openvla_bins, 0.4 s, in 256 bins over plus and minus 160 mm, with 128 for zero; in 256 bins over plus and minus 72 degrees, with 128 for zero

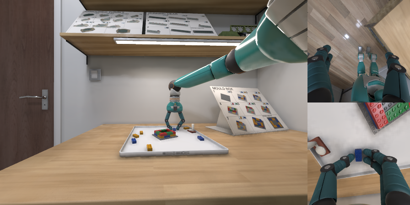R 118 142 587, -1 100 0, -99 -1 10, 20, tips 0 -19 145, 12 19 147, -12 18 147. L -377 -57 59, 0 100 0, 70 0 72, 126, tips 0 75 145, 12 -74 147, -12 -74 147. Base. Head -46 0. Camera 162, 0 -100 0

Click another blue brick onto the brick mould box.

128 127 128 128 128 128 15 128 132 128 128 122 128 128 121 128 128 128 128 128 128 128 255 128 128 128 128 128 128 128 128 128 128 128 128 128 128
